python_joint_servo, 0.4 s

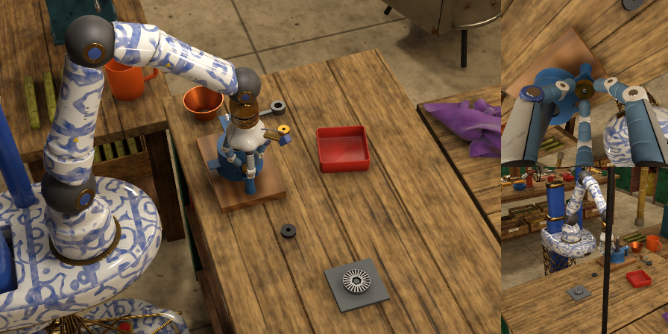R joints -32 16 -32 115 14 52 149, 452 39 915, 0 4 -100, -92 -40 -2, 30, tips 0 -22 147, 19 11 147, -21 12 147. Torso joints 464. Base. Camera 179 -1192 2295, 15 66 -74, 96 -27 -5
arm.servo_j([-0.552, 0.285, -0.554, 2.006, 0.246, 0.904, 2.597])
arm.gripper.move(0.030)
arm.move_thumb(0.000, -0.022, 0.147)
arm.move_index(0.019, 0.011, 0.147)
arm.move_middle(-0.021, 0.012, 0.147)
torso.move(0.464)
base.move(0.000, 0.000, 0.000)

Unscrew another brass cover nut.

arm.servo_j([-0.548, 0.295, -0.550, 2.015, 0.256, 0.885, 2.589])
arm.gripper.move(0.009)
arm.move_thumb(0.000, -0.012, 0.143)
arm.move_index(0.007, 0.004, 0.141)
arm.move_middle(-0.008, 0.005, 0.141)
